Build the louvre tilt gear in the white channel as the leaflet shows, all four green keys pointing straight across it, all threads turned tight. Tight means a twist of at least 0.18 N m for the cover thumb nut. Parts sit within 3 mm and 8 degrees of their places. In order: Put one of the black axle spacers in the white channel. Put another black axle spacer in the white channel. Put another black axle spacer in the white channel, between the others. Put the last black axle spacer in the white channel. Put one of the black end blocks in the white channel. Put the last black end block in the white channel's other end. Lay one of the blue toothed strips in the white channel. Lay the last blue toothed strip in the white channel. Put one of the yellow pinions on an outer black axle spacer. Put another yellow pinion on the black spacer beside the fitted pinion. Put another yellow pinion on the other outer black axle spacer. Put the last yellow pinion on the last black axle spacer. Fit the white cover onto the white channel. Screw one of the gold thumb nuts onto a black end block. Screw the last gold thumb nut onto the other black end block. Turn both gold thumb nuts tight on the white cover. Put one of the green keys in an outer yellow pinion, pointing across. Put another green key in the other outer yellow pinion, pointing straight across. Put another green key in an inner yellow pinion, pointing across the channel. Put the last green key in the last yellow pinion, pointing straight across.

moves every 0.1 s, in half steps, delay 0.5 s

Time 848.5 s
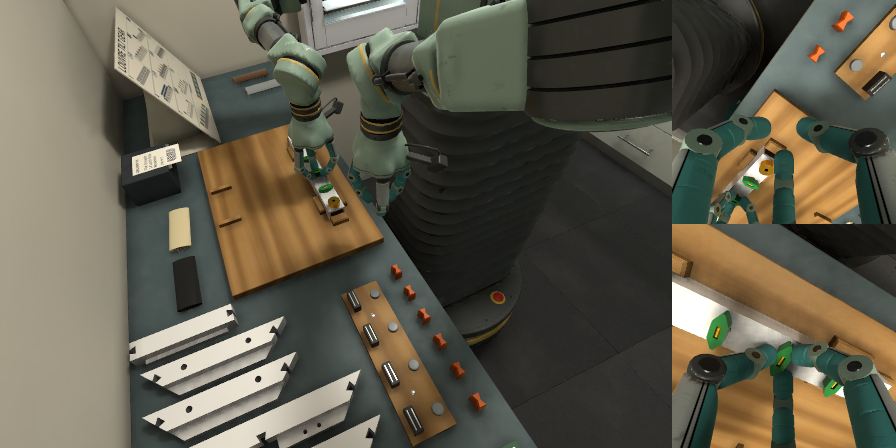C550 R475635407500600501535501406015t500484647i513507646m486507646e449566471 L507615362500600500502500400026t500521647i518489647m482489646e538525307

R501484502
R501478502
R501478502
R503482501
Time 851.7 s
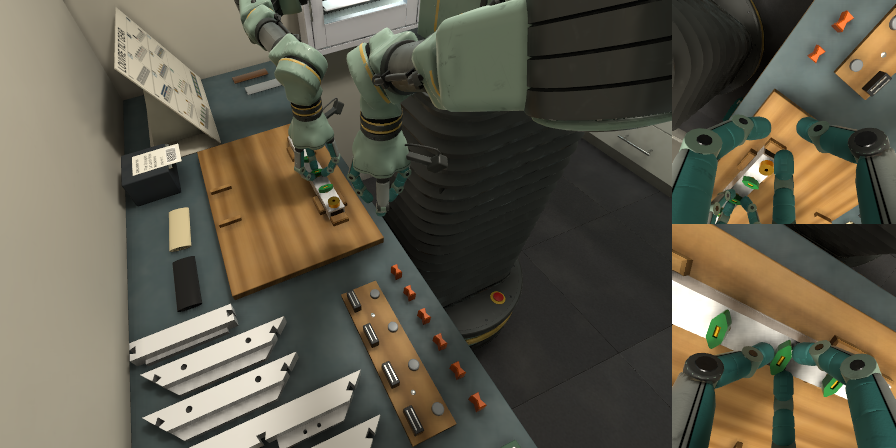C550 R475635407499600500536501407021t500481647i516508647m484509646e449567471 L507615362500600500502500400026t500521647i518489647m482489646e538525307

R497434527500494500500m500501500
R493424554500488500500
R486422587500482500500
R479428619500476500500e502460628
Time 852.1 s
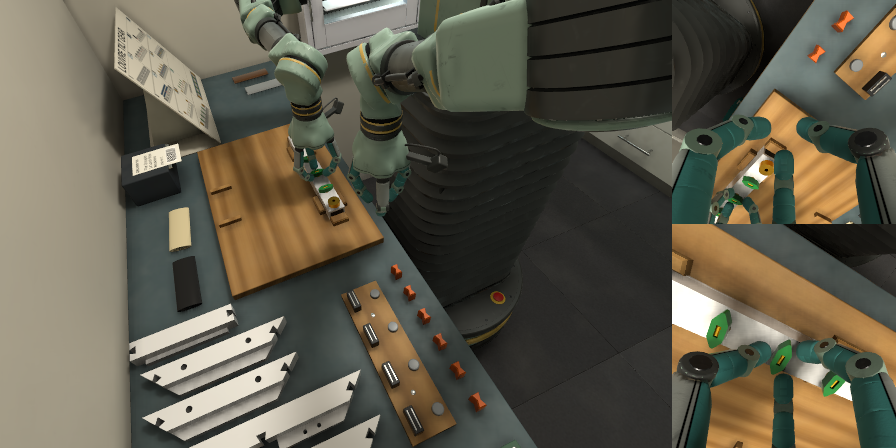C550 R475635407499600500536501407026t500479647i519510647m481510646e449567471 L507615362500600500502500400026t500521647i518489647m482489646e538525307

R476440644500470500500
R472454658500468500500
R472466663502466499500
R474476656502468499500
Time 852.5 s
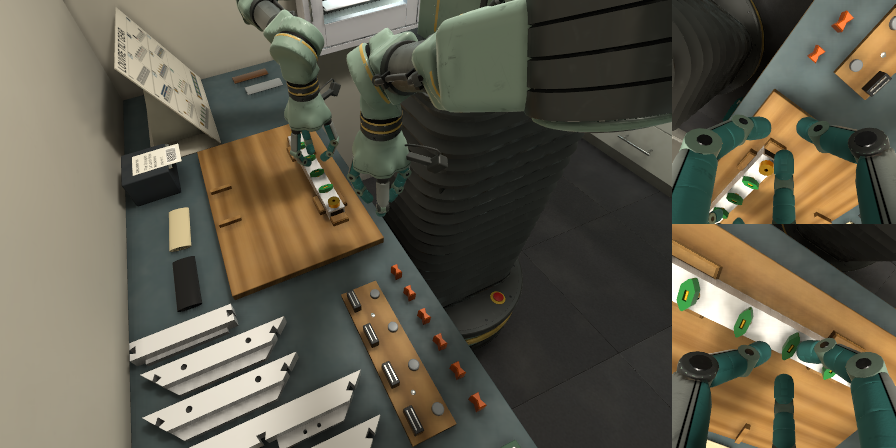C550 R474625411499600500539501408027t500479647i519510647m482511647e448559474 L507615362500600500502500400026t500521647i518489647m482489646e538525307

R477484641502470499500
R480490623502474499500
R484496604502478499500
R487502584500482500500
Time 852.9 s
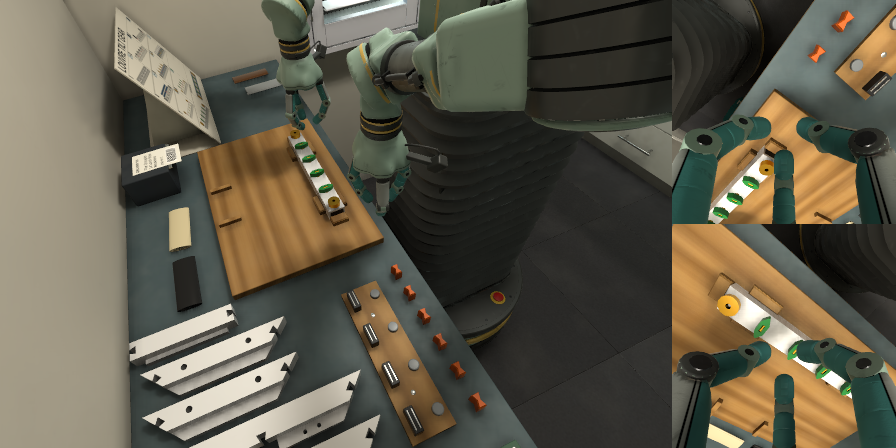C550 R470617430499600500551500414027t500479647i519510647m482511647e450553497 L507615362500600500502500400026t500521647i518489647m482489646e538525307

R491506561500486500500
R494508541
hold
hold
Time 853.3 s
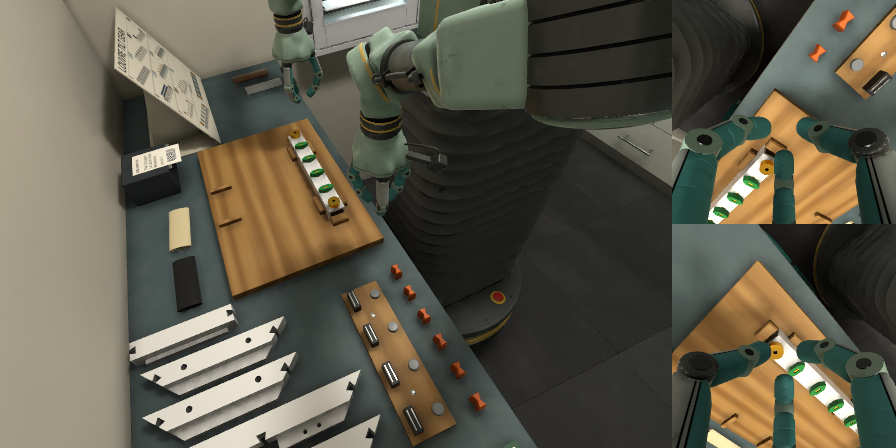C550 R465614456500600500566500425027t500479647i519510647m482511647e459554523 L507615362500600500502500400026t500521647i518489647m482489646e538525307

hold
hold
hold
hold
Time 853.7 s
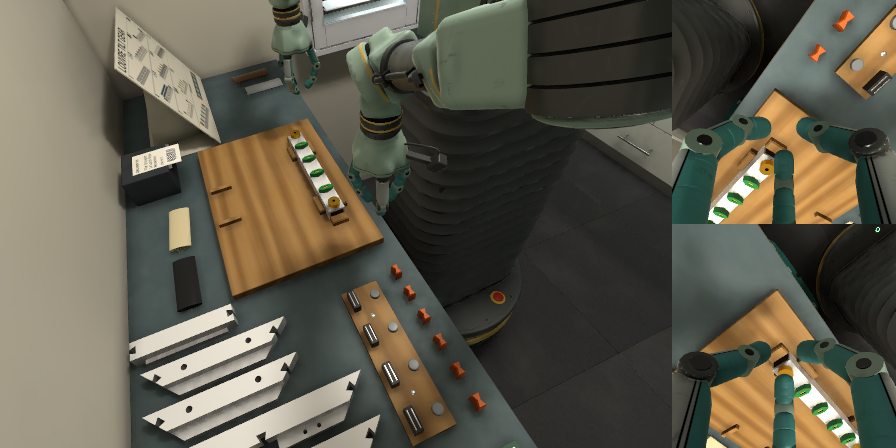C550 R464615466500600499572500430027t500479647i519510647m482511647e467555535 L507615363500600500502500400026t500521647i518489647m482489646e538525307

hold
R504496499
hold
hold
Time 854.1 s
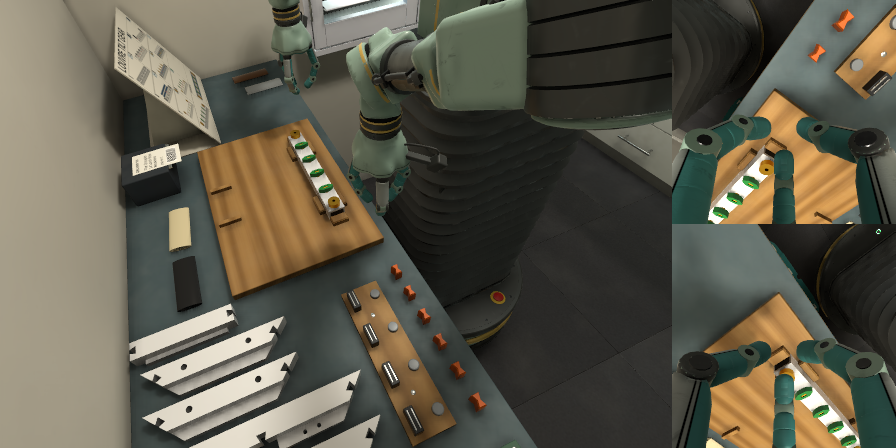C550 R463615466500600500572500430027t500479647i519510647m482511647e468555536 L507615362500600500502500400026t500521647i518489647m482489646e538525307

hold
hold
R502498499
hold
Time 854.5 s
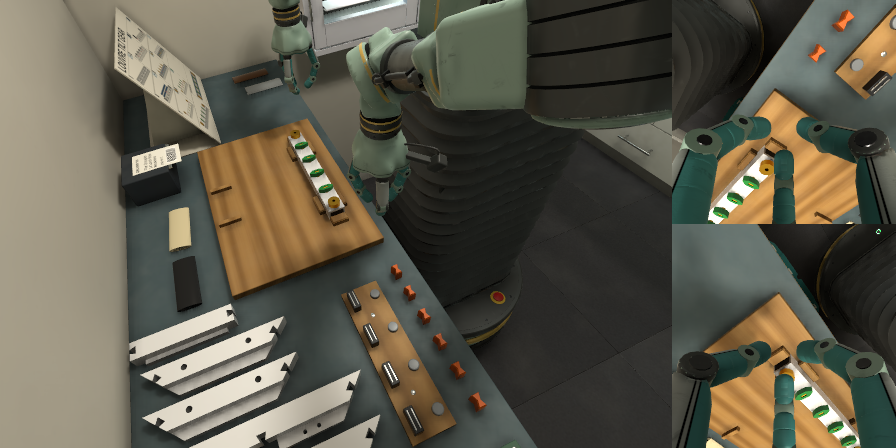C550 R464615466500600500572500430027t500479647i519510647m482511647e468555536 L507615362500600500502500400026t500521647i518489647m482489646e538525307

done
